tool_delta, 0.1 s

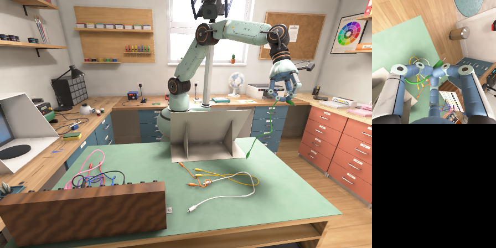R 373 148 600, 7 87 -50, -73 -30 -61, 1, tips 0 -10 133, 5 3 130, -8 6 133. Base. Camera 1339, 0 38 93, 100 -1 0

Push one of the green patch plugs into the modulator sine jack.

R514513457502502502499t500504497i498499499m506496496 B500500500
